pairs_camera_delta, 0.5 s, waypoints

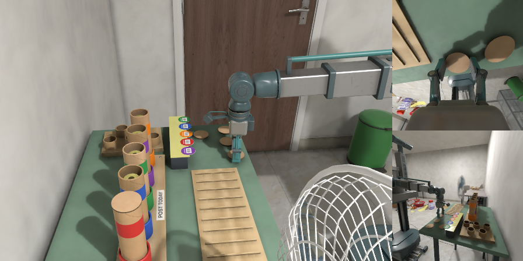R 127 71 1009, 0 86 51, 8 -51 86, 52. Base. Camera 599, 0 -86 -51

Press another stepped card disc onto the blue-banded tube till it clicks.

position x=-98 y=-47 z=-168 grip=-10 | base forward=+0 left=+0 turn_left=+0.0
